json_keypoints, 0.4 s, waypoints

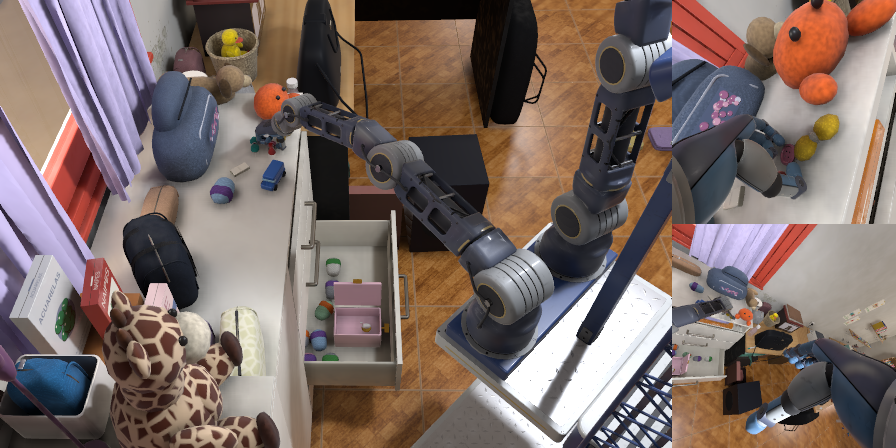R 485 -204 1335, 0 0 -100, 100 0 0, 81, tips 13 -10 103, 18 89 104, 3 90 105, -11 90 102. L 994 116 723, 6 2 -100, -95 -29 -7, 18, tips 14 -18 90, 14 -60 91, 5 -37 62, -8 -34 55. Camera -61 813 1885, 48 -42 -77, -69 -72 -3
{"right": {"points": [484.8, -203.9, 1455.1, 434.3, -203.9, 1335.2, 534.9, -204.0, 1335.0], "thumb": [12.5, -10.3, 103.3], "index": [17.8, 89.0, 104.3], "middle": [3.3, 89.6, 105.3], "ring": [-10.6, 89.9, 102.2]}, "left": {"points": [985.9, 113.3, 842.8, 975.5, 110.6, 721.8, 1011.6, 121.6, 724.4], "thumb": [13.7, -17.8, 90.0], "index": [13.9, -59.9, 91.2], "middle": [5.2, -36.7, 62.4], "ring": [-8.4, -33.9, 55.2]}}

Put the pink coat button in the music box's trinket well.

{"left": {"points": [986.0, 113.6, 841.2, 978.7, 111.9, 720.4, 1008.8, 121.2, 722.6], "thumb": [14.6, -21.5, 90.8], "index": [15.1, -53.0, 92.2], "middle": [5.2, -36.7, 62.5], "ring": [-8.4, -33.8, 55.0]}}
